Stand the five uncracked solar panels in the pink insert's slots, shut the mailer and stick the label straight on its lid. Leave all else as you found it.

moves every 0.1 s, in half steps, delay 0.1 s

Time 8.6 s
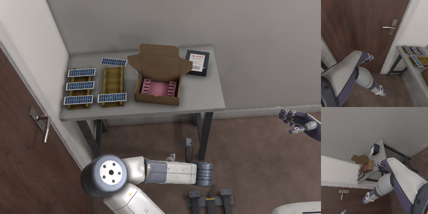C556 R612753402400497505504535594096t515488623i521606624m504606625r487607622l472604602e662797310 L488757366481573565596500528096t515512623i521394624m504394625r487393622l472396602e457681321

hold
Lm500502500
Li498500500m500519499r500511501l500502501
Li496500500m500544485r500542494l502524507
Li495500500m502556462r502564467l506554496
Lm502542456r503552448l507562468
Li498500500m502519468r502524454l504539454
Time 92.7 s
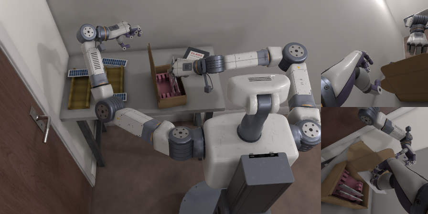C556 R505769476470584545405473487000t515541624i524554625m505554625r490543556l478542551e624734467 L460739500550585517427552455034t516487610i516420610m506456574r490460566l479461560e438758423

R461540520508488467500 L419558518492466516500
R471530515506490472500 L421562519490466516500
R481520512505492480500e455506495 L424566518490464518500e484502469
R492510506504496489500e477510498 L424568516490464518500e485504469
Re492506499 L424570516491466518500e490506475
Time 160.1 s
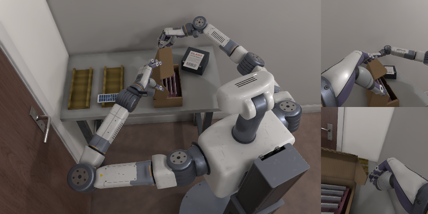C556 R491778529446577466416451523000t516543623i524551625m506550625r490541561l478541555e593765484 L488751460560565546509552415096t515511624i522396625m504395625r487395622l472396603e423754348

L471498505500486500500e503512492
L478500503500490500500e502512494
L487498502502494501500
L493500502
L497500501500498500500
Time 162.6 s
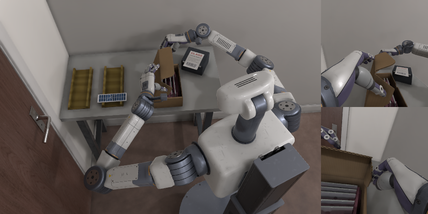C556 R494778518447578467416452524000t516543624i524551625m506550625r490541561l478541555e605770485 L489768472548559565533556424096t515512623i522396625m504395625r487395622l472396603e430782357

R503502484t501516494i498492497m499493496r500501497 L501500515t500496501
R502500488t501517493i498491496m499493496l500501498 L500500511
Rm500493496r500501497l500501498 L500500506t501494502
R501500496t502520491i497489495m500491495
Lt501494502
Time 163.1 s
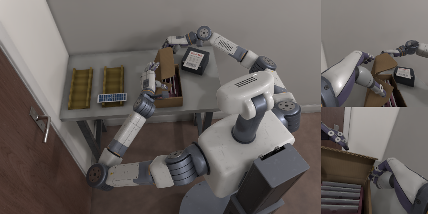C556 R495778515447578467416452523000t516546623i524551625m507549625r490543557l478542552e608772484 L490768474546559566535557425096t515512623i522396625m504395625r487395622l472396603e432784361

Rt501512495i497493497m499495497r499501498l500501498 Lt500494502
Rt500502499i499498499m498500500r499501498
Rt499500499i500499499m498501500r499500500l501500500
Rr500499503l501498503
R500502500t500501499i500498500m499500500r500499504 L502500501t501495501
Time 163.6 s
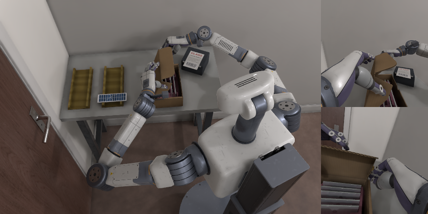C556 R495778515447578467415452523000t516544623i524553625m506550625r489543556l478542551e608772484 L490768474546559566534557425096t515510624i522396625m504395625r487395622l472396603e432784361

R503504503499498502500r500499503l501499503 L510504501496502505500
R507508509r500499502 L518508502492504510500
R511514510500498500500i499498499 L526512505492506516500t501497501
R514518509l500500501 L530514504495508521500
R515522505500498500500 L531518502496508522500t500498501
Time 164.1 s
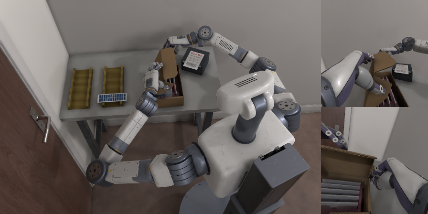C556 R497780516447578466415452522000t516544623i524552626m505550625r490541560l479541554e608773484 L493770475543566562527556422096t515509624i522396625m504395625r487395622l472396603e431783364

R516522503 L532520501498508523500t500498501
R513524505 L530522498500508525500t500499500
R513524507e509504499 L529522497500506525500e502494520
R508520507m501499500 L522520497499506521500
R507514505 L516516497499504515500t499500500
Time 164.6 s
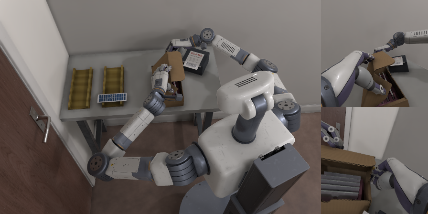C556 R500786517447577466415452522000t516544623i524553626m505550625r490541560l478541555e610775483 L501775474532575558510559420096t516509624i522395625m504395625r487395622l472396603e432781370

R501508503 Li499501500
hold
hold
Lt499499500
Li500502501
Ri500497499
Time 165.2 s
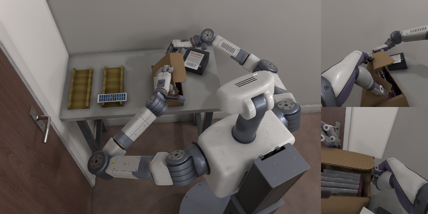C556 R501787518447577466415451522000t516544623i524553626m506550625r490541560l478541555e610776483 L502776474529576558506559419096t515510623i521395624m504395625r487395622l472396603e432781371

Li500503501
R499500497 Lt499499500
hold
hold
hold
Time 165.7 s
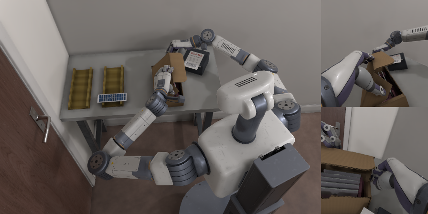C556 R501787518447577466415451522000t516544623i525552625m506550625r490541560l478541555e610776483 L502776474529576558506559419096t515510623i521395624m504395625r487395622l472396603e432781371

R503496510 L510510501499502508500t499501499i499501500m500499500r500498500l500499500
R512488521501500498500 L517516500497502516500
R524480534503500491500 L520520498495506521500t500499500m500499500
R538474541508500484500 L516520497492510523500t500500501i500503501m500499500
R557468537515498476500 L502510501484516520500t500501501i500504501
R570466525519498471500 L488498504479520518500i500506501
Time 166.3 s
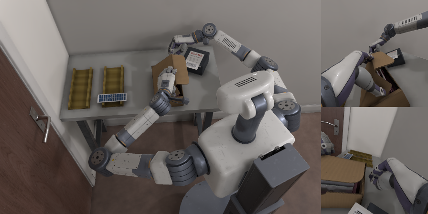C556 R507783525453583469412457520000t516544623i525552625m506550625r490541560l478541555e611768485 L505781473520582553493555417096t515511623i521394624m503393625r487393622l473397603e432778376

R578468502520498469500 L478488507476524519500t500501500i500507502
R578476479518498468500e570452501 L474488508476524519500i499508502
R571484455518498468500i499498499 L473490511481524519500i498511503
R561486441518498468500 L474494512488526517500
R546492429518498468500 L476502513499528515500i498509502
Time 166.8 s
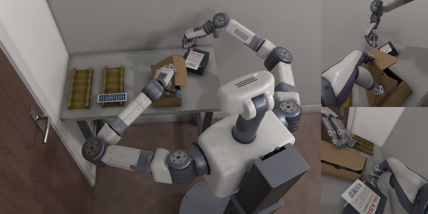C556 R527777521479596483403481513000t516544623i525552625m506550625r490541560l478541555e628757485 L499778475515593533467536413096t515512623i521401626m504393625r487393622l473397603e428763380

R531496424518498468500 L476510515511530512500
R515502422518498468500 L473516516519530511500
R503504425518498468500 L472520518523530508500
R491506431518498468500e476462508 L476520521526528505500t498497501i500504501
R484508437517498470500 L475518523526528505500t497496501
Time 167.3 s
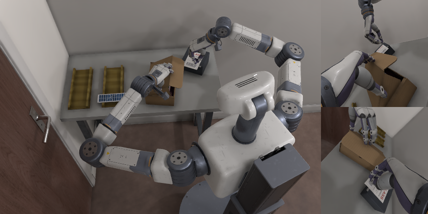C556 R534777502507600500401507511000t516544623i525552625m506550625r490541560l478541555e630749485 L493780478515590541442542430096t517515622i519405627m504393625r487393622l473397603e427764375

R484506450513498475500 L477518522526530505500t497495501i501502500
R486506463509498482500 L479518524527532503500i501501500
L482518526525530500500t497496501i501500500
R497502497 L482518527526530499500t497496501i501501501
L484520526527530497500
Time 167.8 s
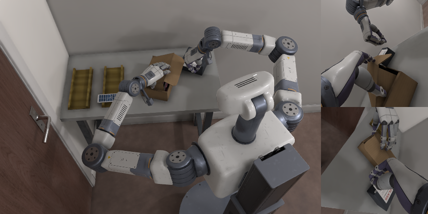C556 R531778493523597509403522511000t516544623i525552625m506550625r490541560l478541555e623745487 L488783484526580554426553458096t516513623i520404627m504393625r487393622l473397603e430774376

L486522527526528492500i501500500
L486528527524528485500i500499499
L488534528522526480500t502500500i500497499
R499504504 L491536525517520481500t505504499i500497499
L495536520512516485500t509509499e533534527
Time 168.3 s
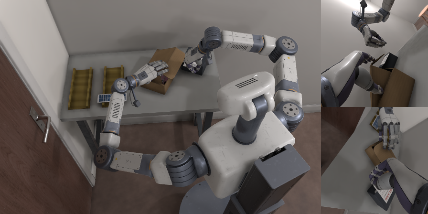C556 R531778492523597509403522511000t516544623i525552625m506550625r490541560l478541555e623745487 L485785490546563562425566489089t506502624i521401626m504393625r487393622l472397603e439787383

L499532515506510489500t512513498e521520518
L502530511t514517496
Lt516518496i500502501
Lt518518496i500503501
Lt519517497
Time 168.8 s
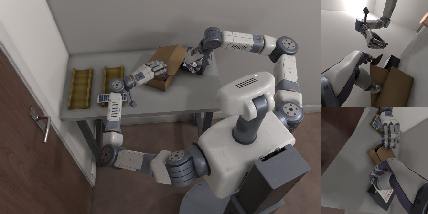C556 R531778492523597509403522511000t516544623i525552625m506550625r490541560l478541555e623745487 L485785492552558564428569496087t506498624i521400626m504393625r487393622l472397603e440788385

Lt520518496
Rt500503499 Lt521518496
R497504509
R497504509501500498500 Lt519517496
Lt517517496i499501500
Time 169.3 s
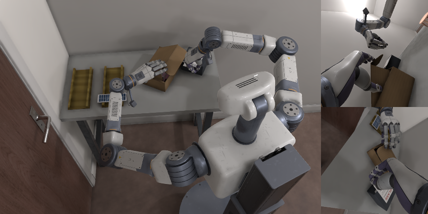C556 R531778493523597509403522511000t516544623i525552625m506550625r490541560l478541555e623745487 L485785492552557564427569497087t508499625i521401626m504393625r487393622l472397603e440788385

Lt516517496
R498504506 Lt515517496
Lt513517496
Lt512517496
Lt511517495
hold
Lt511518496i500502500
hold
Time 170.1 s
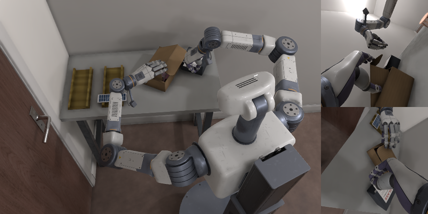C556 R531778493523597509403522511000t516544623i525552625m506550625r490541560l478541555e623745487 L485785492552557563428569497088t506499623i520400626m504393625r487393622l472397603e440788385

Lt512516497i501503501
Lt512517497i501505502
Li501506502
Lt512517496i500504501
Li500503500
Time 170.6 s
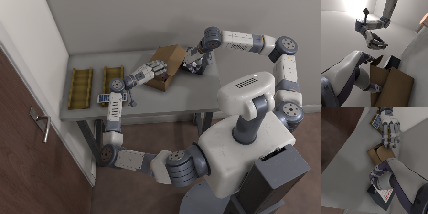C556 R531778493523597509403522511000t516544623i525552625m506550625r490541560l478541555e623744487 L485785492552557563428569497087t506499624i521402627m504393625r487393622l472397603e440788385

Li500501500
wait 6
Li500501500
hold
hold
Li500502500
Li500503501
hold
R498502506499500497500 Li500504501
R496496511500496487500 L501524504i500502500
R495488520503492473500 L501520503497500497500
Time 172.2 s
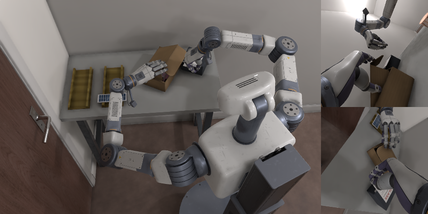C556 R532778493525596509403524511000t516544623i525552625m506550625r490541560l478541555e623744487 L485785492552557563428569497087t506499623i521402626m504393625r487393622l472397603e440788385

R495484521503490467500 L502514501498498499500i500502500
R495482520503490467500i499497499 L501510498498496499500
R498488512503494480500 L506508494499490497500
L511508487497484497500
R500502500501500498500t500502499 L516504484499478497500t500502501i500503501
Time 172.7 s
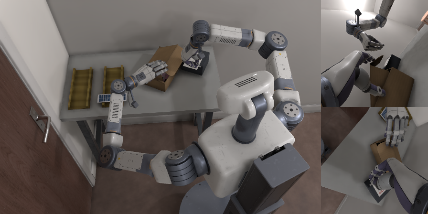C556 R532774497545588514410544505000t516544623i525552625m506550625r490541560l478541555e611738488 L486785491549557566428569494096t516514620i521403626m504393625r487393622l472397603e440789383

L519502483500478500500t499498503
L519502481500476500500t498497503i500503501
L521502478500476500500t502498501
L525500473500474500500t500499500i500501500
L525500473500474500500i500501500e470464458
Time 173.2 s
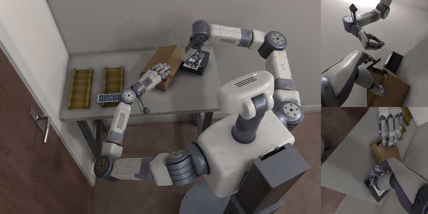C556 R532774497545588514411545505000t516543623i525552625m506550625r490541560l478541555e611738488 L490786487534558574431569478096t516513623i520406627m504393625r487393622l472397603e436789372

L521500476500478500500i500499500e471456468
L514500484500486500500i500496500e479462482
L507500492501494498500i501491498e488478492
Li501491497e494490498
L500502500500500500500
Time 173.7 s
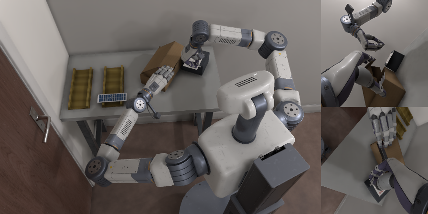C556 R532775497545588514411545505000t516543623i525552625m506550625r490541560l478541555e611738488 L493785482524558578435569469096t516513623i521400626m504393625r487393622l472397603e430780365

Li500494498
Lm501501500
Lm501502500
R500500500
hold
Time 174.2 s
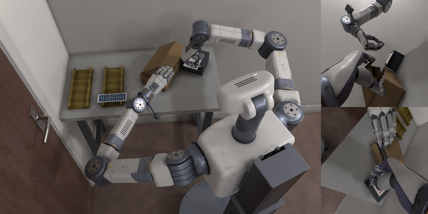C556 R532774497545588514411545505000t516543623i525552625m506550625r490541560l478541555e611738488 L493785482524558578435569469096t515513622i521396625m504393625r487393622l472397603e430780365

R501498496
Lm500501501
hold
hold
R494494498500512500500 Lm500502500
R485490495499524502500 L500500500
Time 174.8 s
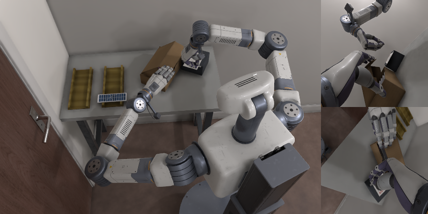C556 R532774497545588514411545505000t516543623i525552625m506550625r490541560l478541555e611738488 L493785482524558578435569469096t515513622i521396625m504393626r487393622l472397603e430780365

R475486493501534503500
R469486493501538503500
R464486494501540503500
R460490492501540503500
R456496493501540503500
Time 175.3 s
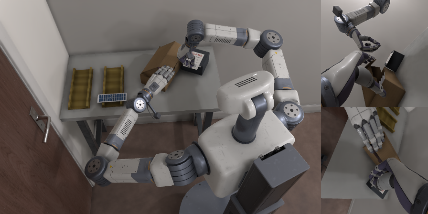C556 R524771494545589499416543534000t516543623i525552625m506550625r490541560l478541555e602734487 L493785482524558578435569469096t515513622i521396625m504394625r487393622l472397603e430780365

R452500491499538502500m500499499e454486492 Lm500501500
R453508494499532502500
R460514499501524503500 Lm501500500
R473520503502514501500
R487522508m500499500
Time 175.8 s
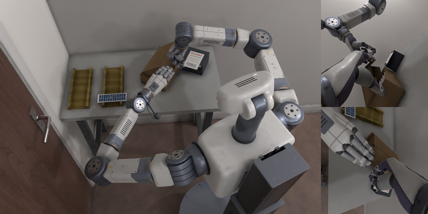C556 R514772493542590487428542555000t516543623i525552625m506550625r490541560l478541555e593733486 L493785482523558578435569469096t515513622i521396625m504394625r487393622l472397603e430780365

R496524505501500503500
R501524503
R504518501 Lm499500500
R502514501 Lm499500500
hold
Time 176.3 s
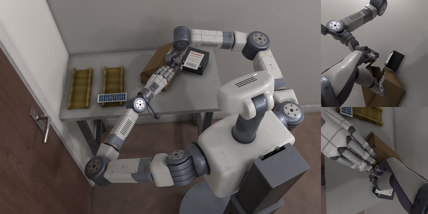C556 R513777494541590487429540557000t516543623i525552625m506549625r490541560l478541555e592736486 L493785482523558578435569469096t515513622i521396625m504394625r487393622l472397603e430780365

hold
hold
L492492497
L481480493
L465462490503500499500
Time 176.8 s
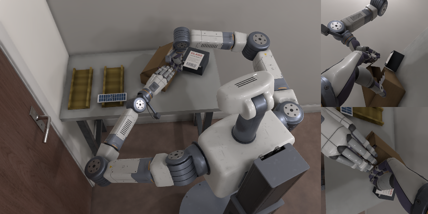C556 R513778494541590487429540557000t516543623i525552625m506549625r490541560l478541555e592736486 L493785482524558578435569469096t515513622i521396625m504394625r487393622l472397603e430780365

L451448495506502496500
L431446509505506493500
L418454528503510491500
L412476551501512492500
L418504569498512493500
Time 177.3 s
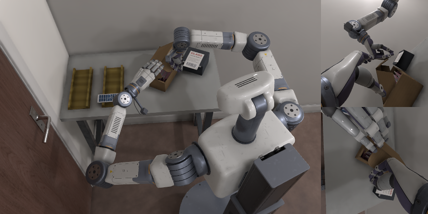C556 R513778494541590487429540557000t516543623i525552625m506549625r490541560l478541555e592736486 L479773483529554579436573474096t515513622i521396625m504394625r487393622l472397603e432783364

L431526582496514494500e530508595
L447540589491518495500e533490609
L468548590488520498500
R500502500499500502500 L488550587485520499500
L508544573483518500500
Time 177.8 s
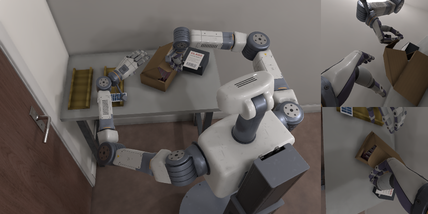C556 R512778494541590487429540557000t516543623i525552625m506549625r490541560l478541555e592736486 L464780505545556569437575480096t515513622i521396625m504394625r487393622l472397603e443782395

Rt500502499 L523534561483516500500
L534524548485514501500
L541518540487512502500
L539512529489510502500
L529508519491508501500
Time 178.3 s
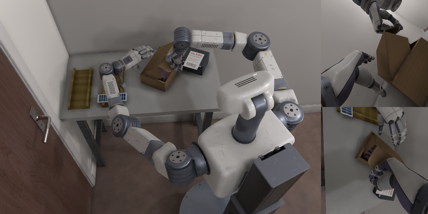C556 R512778494540591487428540557000t516543623i525552625m506549625r490541560l478541555e593736486 L471787518553564556434573480096t515513622i521396625m504394625r487393622l472397603e454774414

L516504510
Rm499500500
hold
hold
R500500500
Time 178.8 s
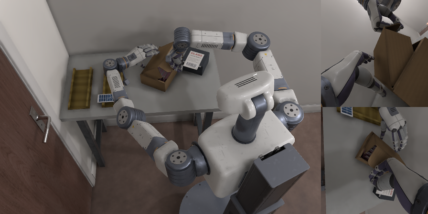C556 R512778494540591487428540557000t516543623i524551625m505549625r490541560l478541555e593736486 L475788520555566551433571480096t515513622i521396625m504394625r487393622l472397603e458770419

Rm501500500
L503500497499500497500
L506500496498500495500
R500502500503500503500 L506500494496500494500
R500506500506500508500 L506498494498500495500
R500512500509500518500 L506498496499500496500
R498516499512500526500 L503498499499500497500
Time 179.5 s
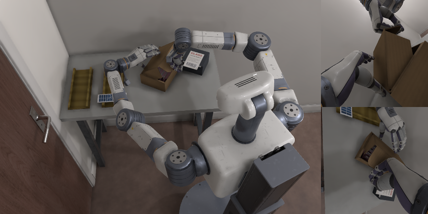C556 R512778494538592489427537558000t516543623i524551625m506549625r490541560l478541555e594737486 L476788519557565550435573478096t515513622i521396625m504394625r487393622l472397603e457772417

R497518501513500528500
R497520501515500531500 Lt500499501
R497522501515500531500
R495522502515500531500
R492522504515500531500e542528500 Le500500500
